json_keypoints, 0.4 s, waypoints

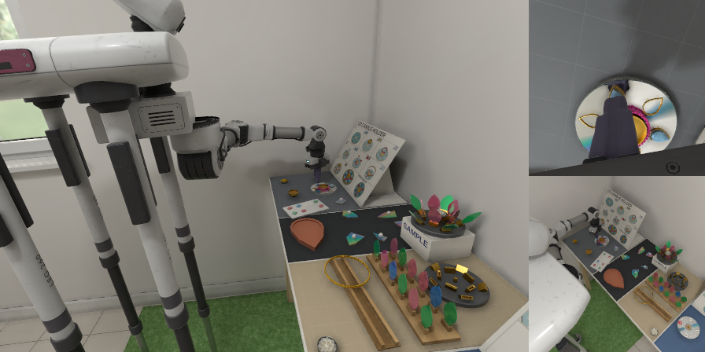R 724 380 39, 0 0 -100, 94 35 0, 0. Base. Camera 299 -702 546, 14 91 -38, 98 -19 -9
{"arm": {"points": [723.4, 380.2, 158.6, 714.2, 376.9, 38.6, 732.9, 383.9, 38.6]}, "base": [0.0, 0.0, 0.000]}

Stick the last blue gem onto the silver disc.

{"arm": {"points": [675.2, 333.7, 189.8, 679.0, 358.3, 70.0, 724.5, 351.0, 79.2]}, "base": [-0.4, -0.4, 0.000]}
